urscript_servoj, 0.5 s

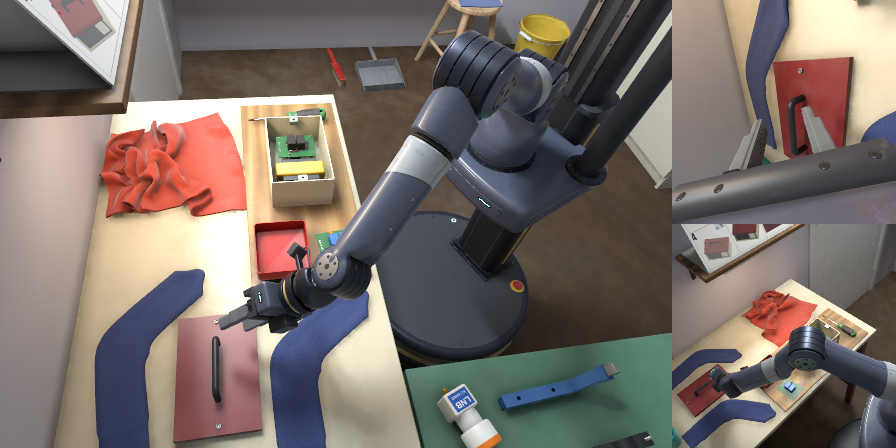R joints -15 66 61 112 -32 -7, 760 72 94, 66 -34 -67, -68 9 -72, 44. Torso joints 501. Base. Camera 857 418 843, -38 -47 -80, -83 55 8
servoj([-0.2609, 1.1529, 1.0670, 1.9471, -0.5656, -0.1257])
rq_move(153)
set_torso([0.501])
set_base([0.000, 0.000, 0.0000])

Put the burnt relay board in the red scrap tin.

servoj([-0.1340, 0.9072, 1.5567, 1.2214, -0.5073, 0.0556])
set_base([0.000, 0.000, 0.0002])
